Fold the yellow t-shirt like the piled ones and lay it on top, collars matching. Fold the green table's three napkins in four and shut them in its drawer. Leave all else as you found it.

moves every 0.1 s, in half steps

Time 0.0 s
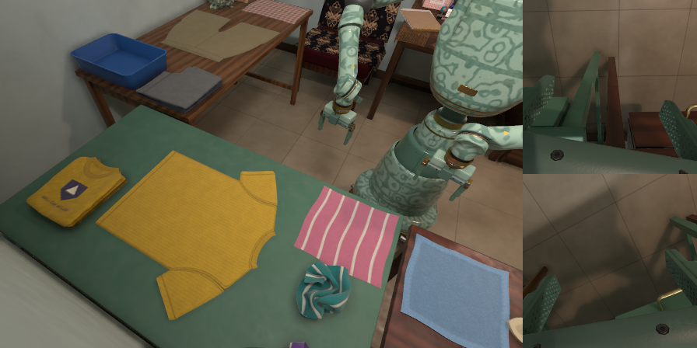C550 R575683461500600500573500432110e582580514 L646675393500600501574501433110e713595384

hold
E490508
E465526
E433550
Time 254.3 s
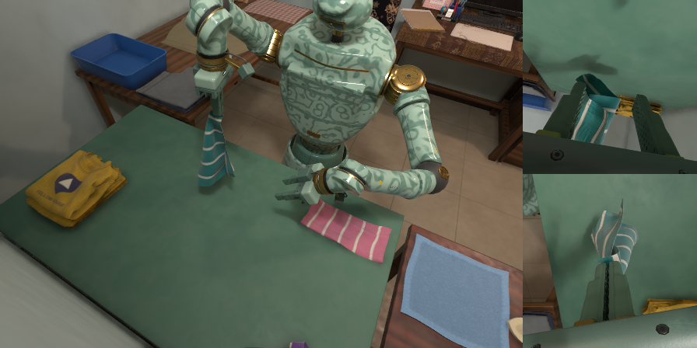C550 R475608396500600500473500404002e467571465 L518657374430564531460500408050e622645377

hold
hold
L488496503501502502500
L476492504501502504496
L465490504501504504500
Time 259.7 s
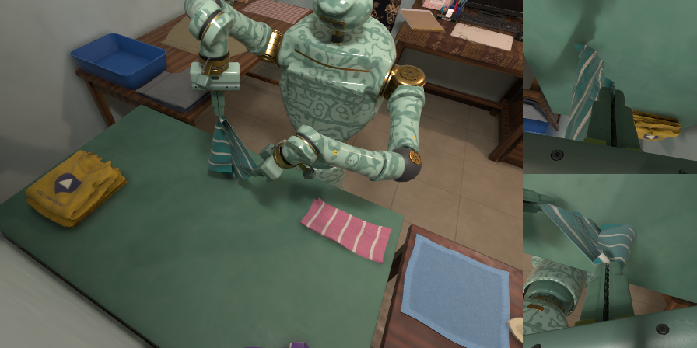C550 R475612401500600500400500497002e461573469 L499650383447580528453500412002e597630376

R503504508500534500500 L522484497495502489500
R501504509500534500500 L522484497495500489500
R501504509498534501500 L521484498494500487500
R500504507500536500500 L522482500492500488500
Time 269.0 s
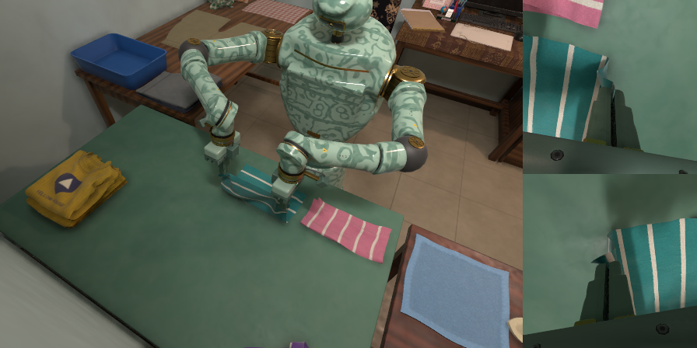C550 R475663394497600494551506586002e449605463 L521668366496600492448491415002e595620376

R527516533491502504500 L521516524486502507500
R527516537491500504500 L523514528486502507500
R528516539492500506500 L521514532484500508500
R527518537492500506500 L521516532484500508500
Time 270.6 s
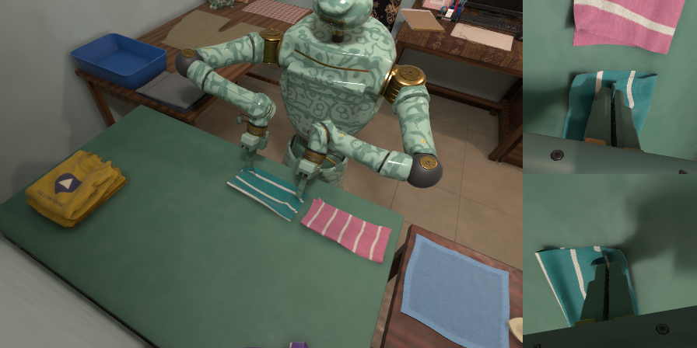C550 R493685420482593468549537579002e442618472 L536685387473583451456444430002e611634374

R508510512 L507508510
L502502503498500501500
hold
hold
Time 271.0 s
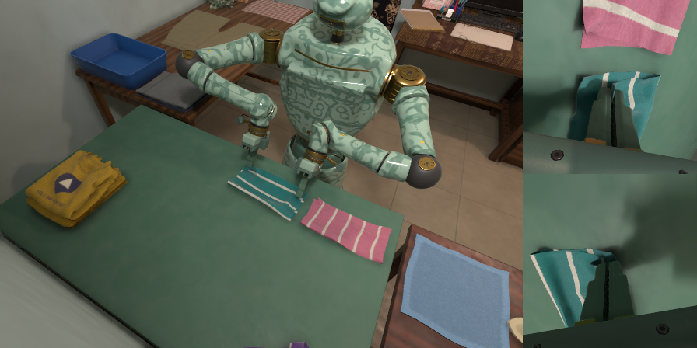C550 R494686420482593468549537579002e442619471 L536686388472582450456443431002e611635375

R502498503498500501510 L501498502500500500510
R503498505498500501512 L502496503500500500513
R504496507 L504494507
R504494509 L506494508
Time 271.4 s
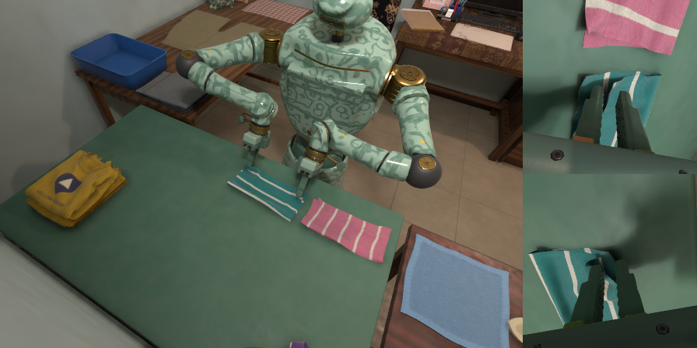C550 R494685421481593467549538579014e442619471 L537685388472582450456443431015e611635375

R502486513 L509490513
R497478514 L512484518
R496468512 L518472524
R494460509502500499504 L521460524502500499503
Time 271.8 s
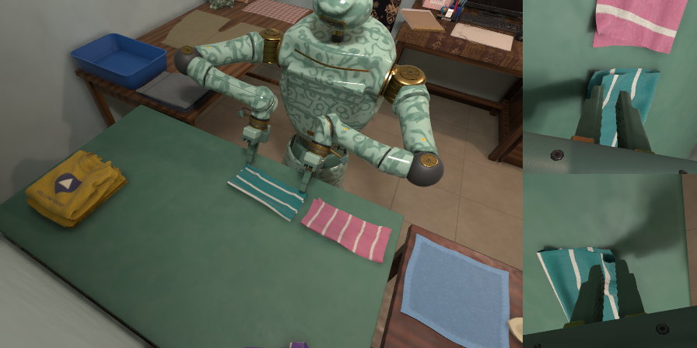C550 R494680424482593467549538579014e441616473 L540681392472582450456443431015e611632374

R488448503511500495500 L521448517510500493500
R482438498519500489500e494462521 L522440507519500489500
R472432490524500486500e496458522 L523434484526500485500
R463430481524500486507 L524432464530500484507
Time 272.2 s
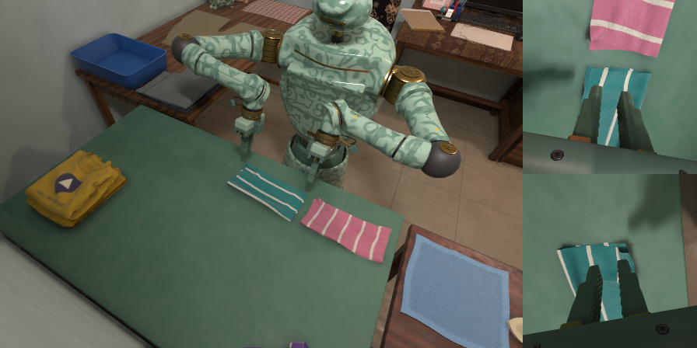C550 R489667423489597480551522583025e439609478 L545668392479590462452457424025e615621373

R458438473524500489500 L521436445530500484500
R459452472522500490500 L517448438529500486500
R475472481513500494500 L509470456518500491500
R491488494
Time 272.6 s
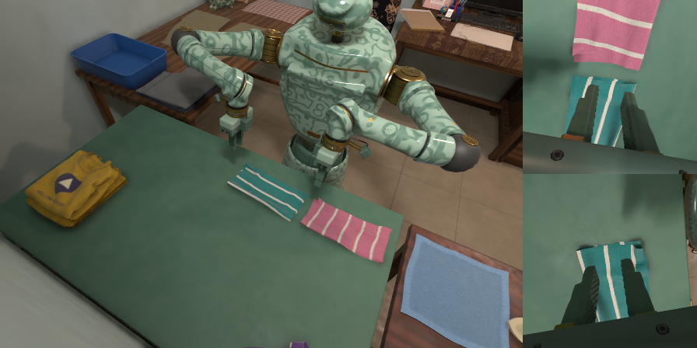C550 R482659418496600493552509585025e440603478 L547659381487597478449475418025e623615373

R498496501500500500500
hold
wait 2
R501500502
hold
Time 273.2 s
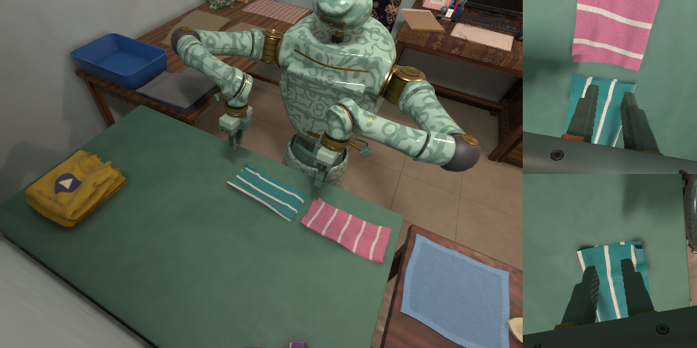C550 R482659418496600492552509585025e440603478 L547659382487597478449474418025e623615373

R501502502
hold
hold
hold
E503509
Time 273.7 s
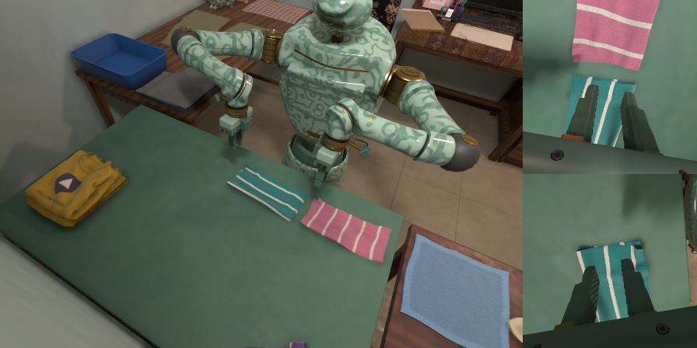C550 R482659418496600492552509585025e440604478 L547659382487597477449474418025e623615373

E512533
E524564
E533588
E535593
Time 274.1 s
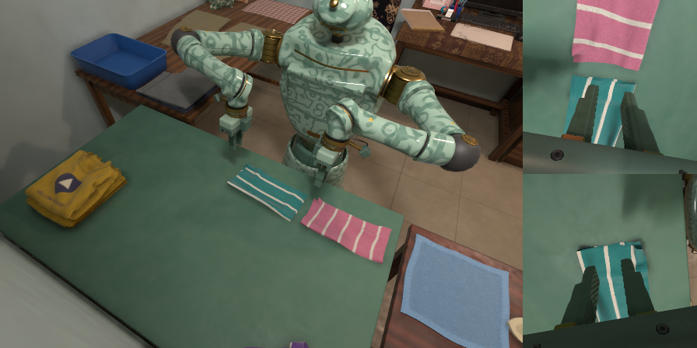C550 R482659418496600492552509585025e440604478 L547659382487597477449474418025e623615373

E528575
hold
hold
hold
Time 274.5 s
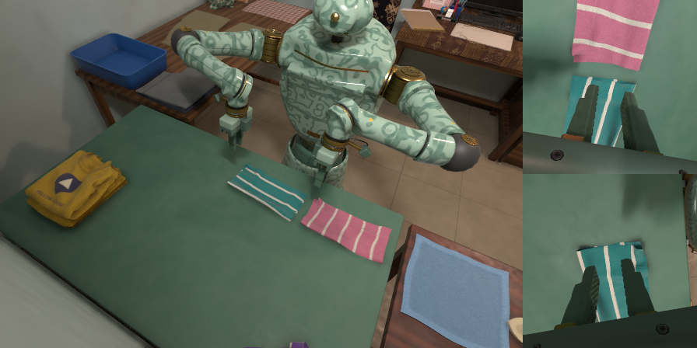C550 R482659418496600492552509585025e440604478 L547659382487597477449474418025e623615373

hold
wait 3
E499493
E495470
E489439
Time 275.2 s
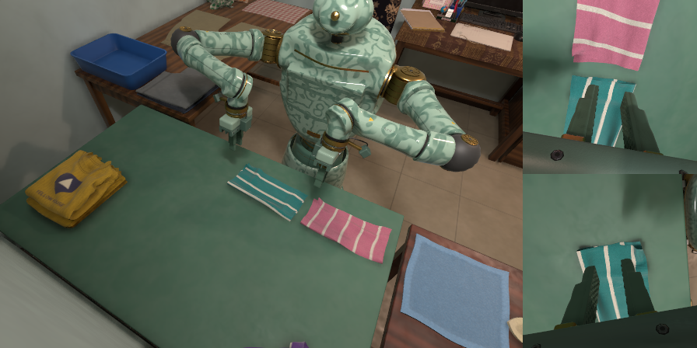C550 R482659418496600492552509585025e440604478 L547659382487597477449474418025e623615373

E485411
E483402
E485414
E490445
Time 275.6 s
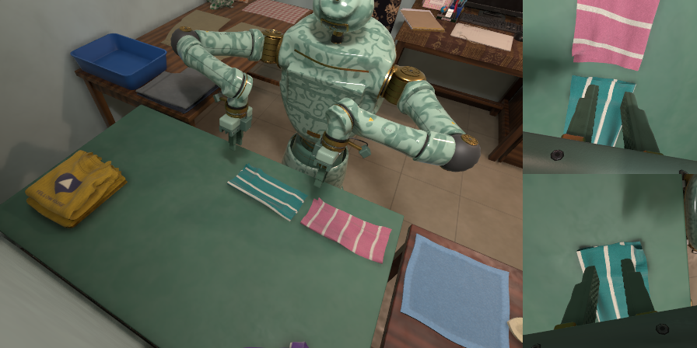C550 R482659418496600492552509585025e440604478 L547659382487597477449474418025e623615373

hold
hold
hold
hold
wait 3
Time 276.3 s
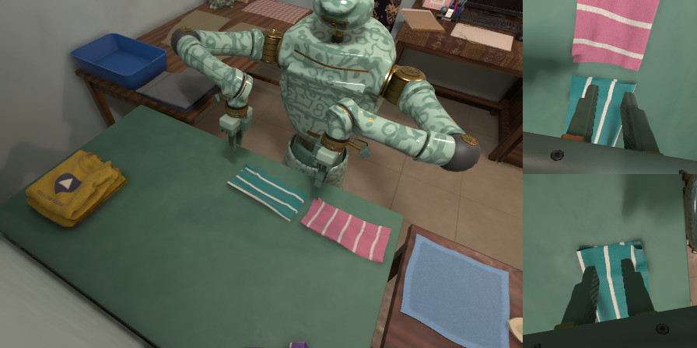C550 R482659418496600492552509585025e440604478 L547659382487597477449474418025e623615373

B501501501
B503503502
B506505504
B508507505
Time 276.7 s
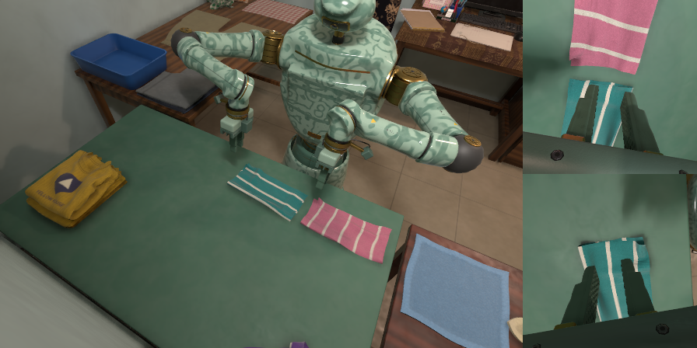C550 R483659415496600492551509585025e441604476 L549659379487597477450474418025e625615372

B510509507
B512511508
B514513509
B516515510
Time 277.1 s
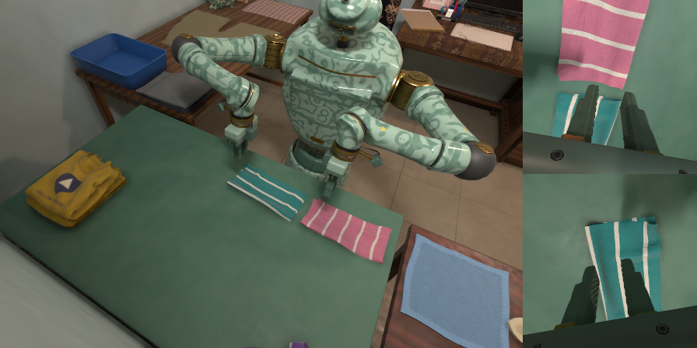C550 R487659406496600492549509587025e443604466 L554659372488597477452474416025e629615366

B517516511
B518517512
B519518513
B521519514
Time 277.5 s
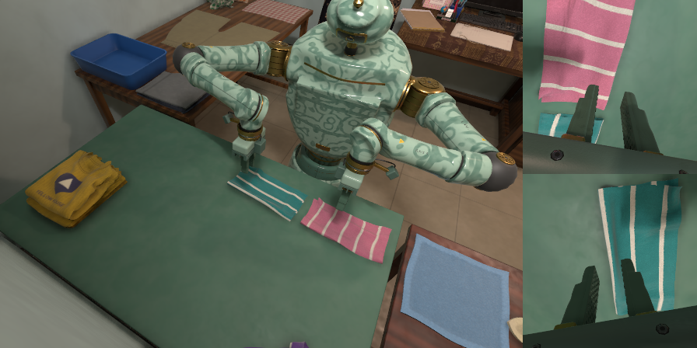C550 R494659392496600492546509588025e447604452 L561659360489597477455474415025e637615358

B522520514
B522521514
B522521515
B522520515
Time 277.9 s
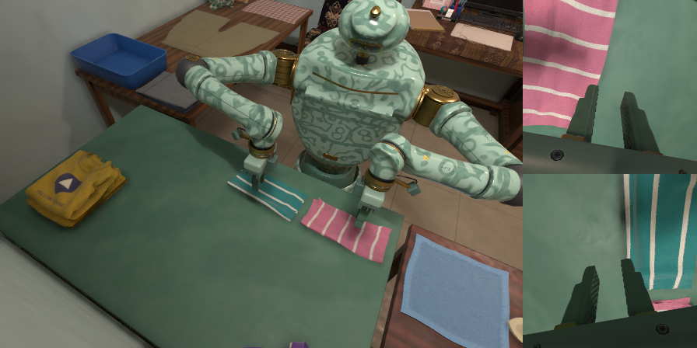C550 R502659376497600492542509590025e453604434 L571659347490597476459474413025e646615348

B521520515
B521520514
B521520514
B520518513
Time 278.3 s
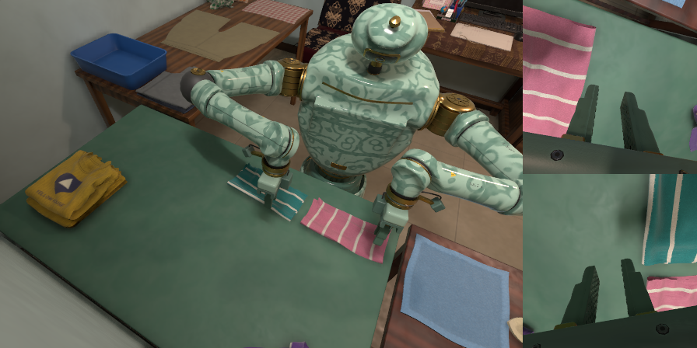C550 R511659361497600492538509592025e459604417 L581659335491597476462474411025e656615340

B518517512
B517516511
B516515510
B514513509
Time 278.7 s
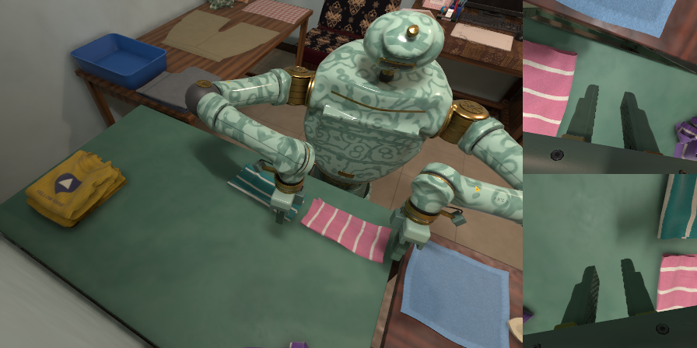C550 R518659350497600492535509593025e465604403 L589659326491597476465474410025e664615333

B512511508
R499498503 B510509507
B508507506
B506505504
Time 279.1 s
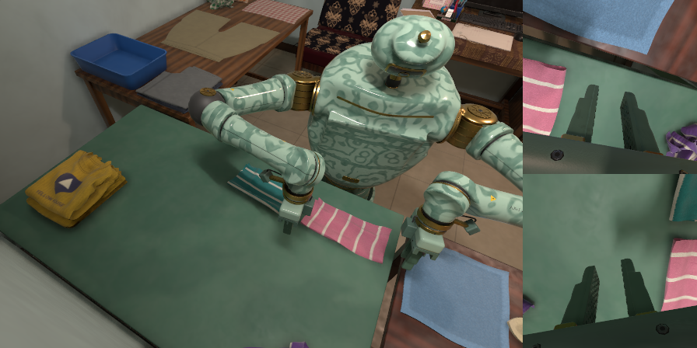C550 R522659344497600492534509594025e469604395 L594659321492597475467474409025e669615329

B504503502
hold
hold
R498498501500498500500
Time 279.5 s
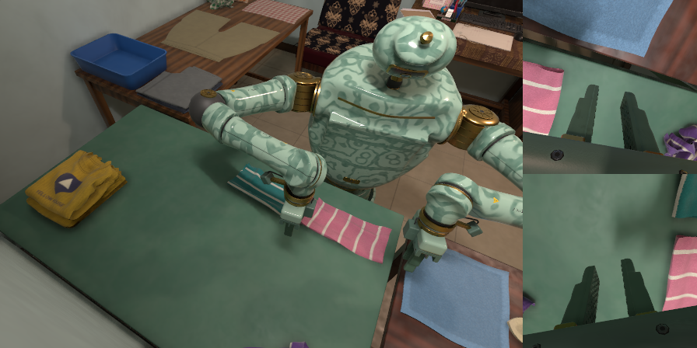C550 R523659343497600492533509594025e469604393 L594659320492597475467474409025e670615328

R491498492498486501500 L496500499501498502500
R484500482495474504503 L493500496
R480500477495468504500 L490500495503496503500
R480500475495468504500 L488500495503494503503
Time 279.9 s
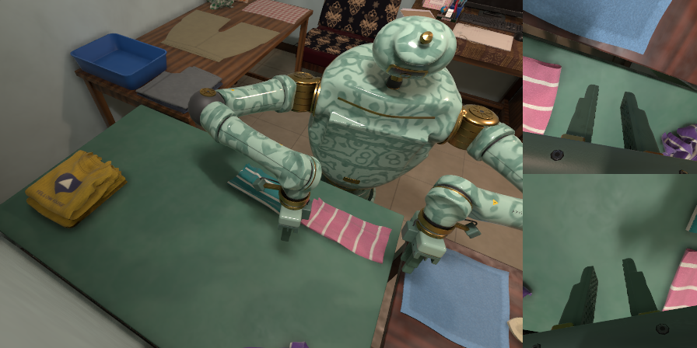C550 R519659339498599489515512598028e469603394 L592660319491597477470475408026e669615327

R482500474495468504500 L486500494502494506500
R482500474495468504500 L486500494502496506500
R482498474493466504500 L485502492504496505500
R482500474493466504503 L485502492504494505500
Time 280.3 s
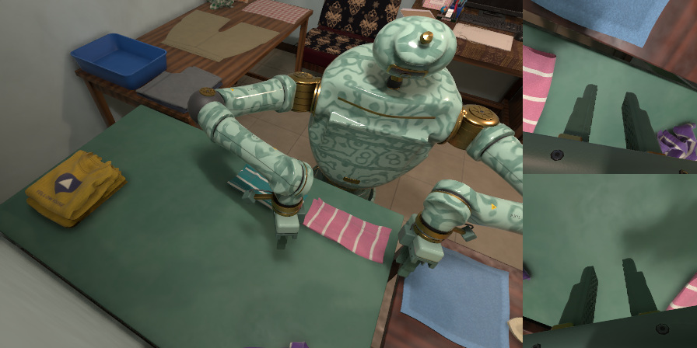C550 R515659333498599484491516598028e468603395 L589660318488597478474476407028e668616327

R482500474495468504500 L483502493502494506500
R484500474495468504500 L483500491502494506503
R483500472495468504500 L483500491504492505500
R483502472495468504500 L481502491504492507500
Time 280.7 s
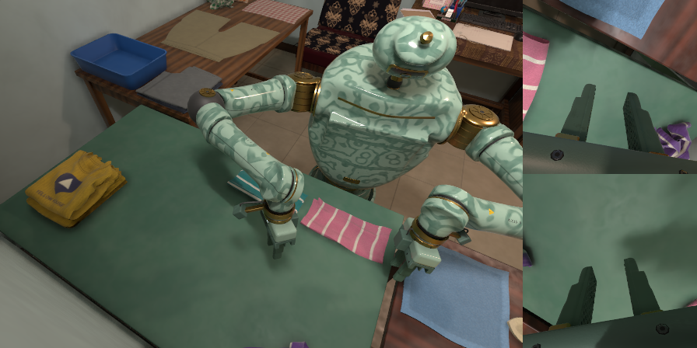C550 R512660327500598481468519593031e468604395 L585660316486597480480477405031e665618326

R483502472495468504500 L481502491504492507500
R483500472493468504500 L480502489504494507500
R483500472493468504503 L480502489502492508500
R483500472495468504500 L478502490502492508503
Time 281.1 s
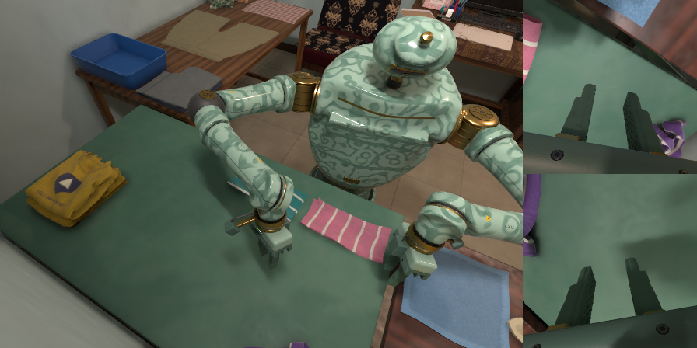C550 R508660321503597477446521581034e468605394 L581661313482597482487479403031e663619326

R485500471495468504500 L480500489504492507500
R485502471495468504500 L480502489504492507500
R485502471495466504500 L478502490504492507500
R482502470493468504500 L478502490504492507500
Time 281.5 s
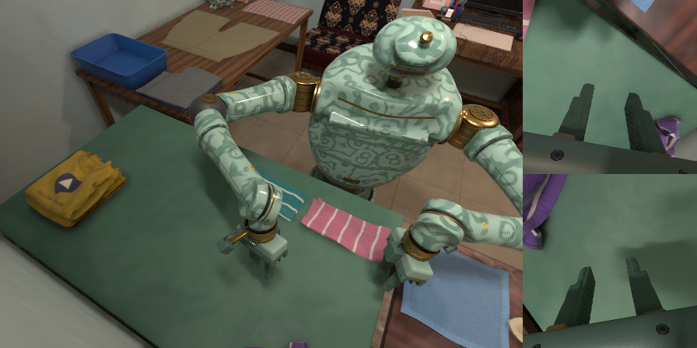C550 R505661314507597475427522565034e469606393 L576662311478596484493482402034e660621325

R482502470491468505503 L478502490504492507500
R484502469489468505500 L478502490502492508503
R486504469487470506500 L478502490502492508500
R488506468488472508500 L480502489504492507500
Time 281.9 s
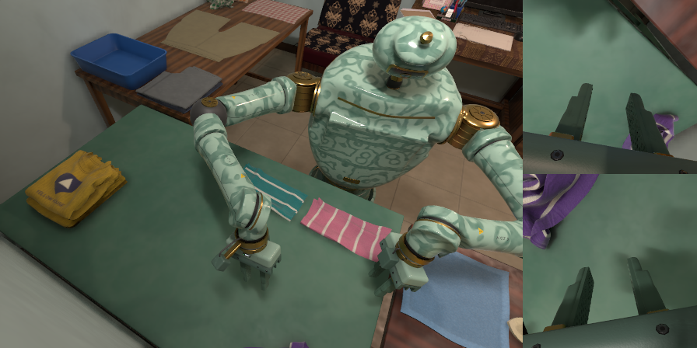C550 R501662307509595469414523545037e470608391 L572663308474595485500485401037e657623325

R488508466488470508500 L480502489504492507500
R490510466488470508500 L480502489504492507500
R490514466488470508500 L480500489504492507500
R491514465488470508503 L480500489502494508503
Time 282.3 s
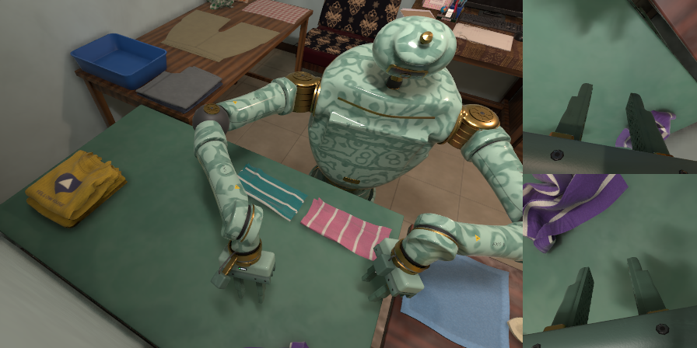C550 R499664300511592463405521523038e471610389 L567663306470595487506488401037e654624325

R493514462487470506500 L480502489502494506500
R493516462487470506500 L481502491504492505504
R495518462488470508500 L481500491504492507500
R495520462486470508500 L483500491502494508500
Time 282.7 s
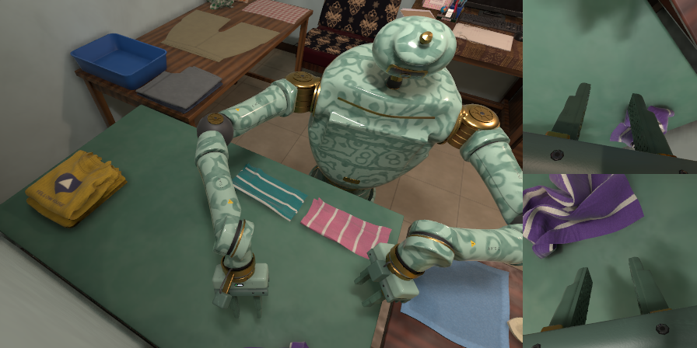C550 R497668291515590458401517499040e474614385 L563664304467593488512491401041e652626325

R497520461486470508500 L485502492502494506500
R497520461488472508503 L483502493504494505500
R496522459488472508500 L484500495504494505503
R495522457487470506500 L486500494502494506500
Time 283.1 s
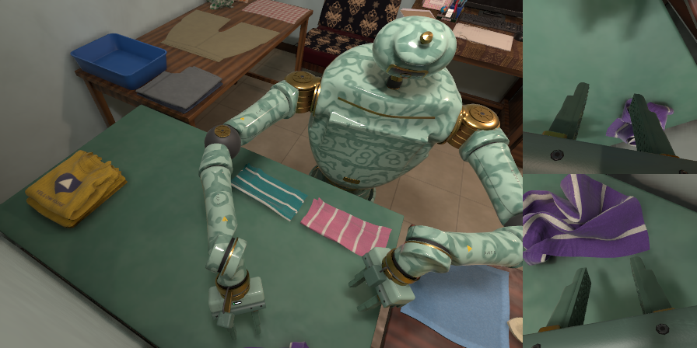C550 R496673283520587454403510477043e479620380 L560664302464592488516494402044e649627325

R498522459487470506500 L488500493501494504500
R498524459488470508500 L488500493501496504500
R497524457488470508500 L490500495501496504500
R498524459488472508500 L491500497503496503500
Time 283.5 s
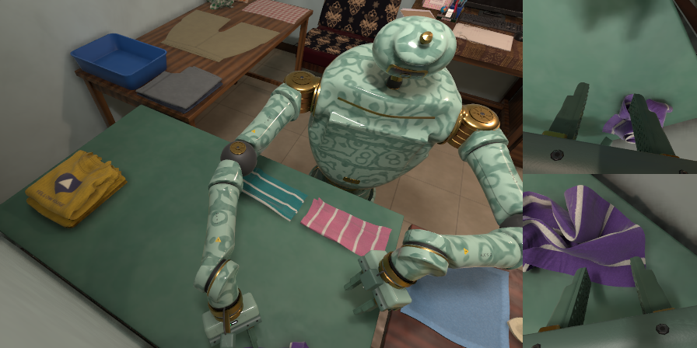C550 R496678273527584452410503456043e489625372 L557665300462592488520496402044e647628325

R501516477491482505500
hold
L501498502
hold
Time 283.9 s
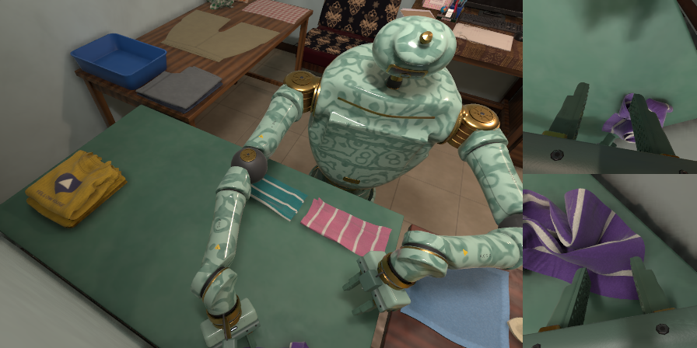C550 R496680271528583451413500451043e496627369 L556664300461592489520497402044e647628325

R500498500501500502500
hold
R499504502
R497520505
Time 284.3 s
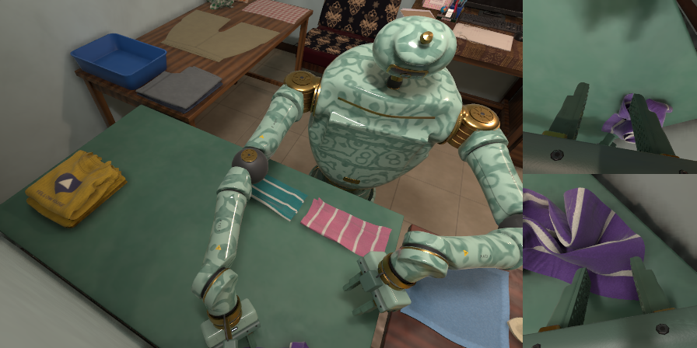C550 R495681271527583451413500451043e496627368 L557665300461592489521497402044e647628325

R497530505
R497530503
R501524502
R501518502
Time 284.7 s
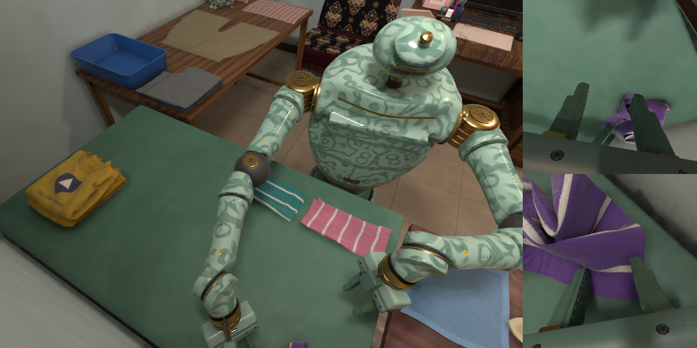C550 R495687272527583451413500451043e498631368 L557665300461592489521497402044e647628325

R502510501
R501508502
hold
hold
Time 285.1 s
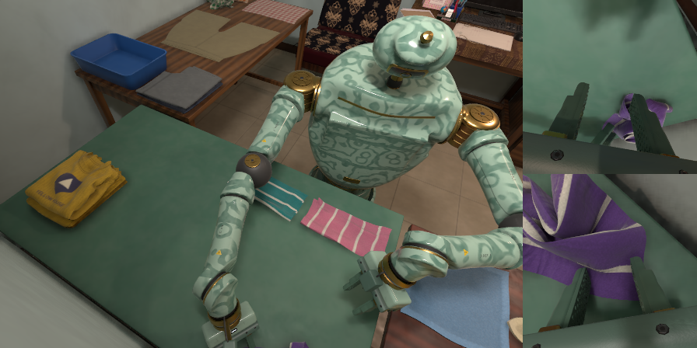C550 R495687272527583451413500451043e499631368 L557664300461592489521497402044e647628325

hold
R501504502502500499493
hold
hold
hold
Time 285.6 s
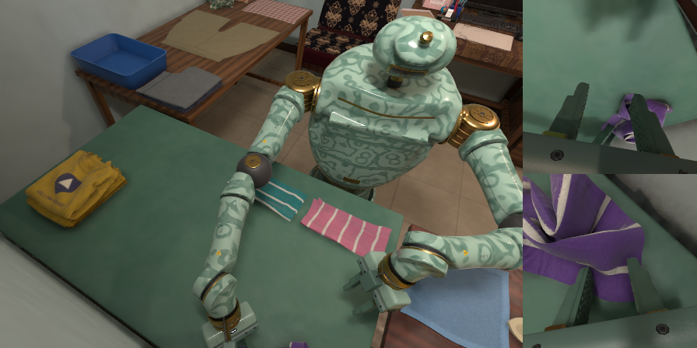C550 R495687272528583451413500451036e499631368 L557665300461592489520497402044e647628325

R501504502500500500493
hold
R501504502
hold
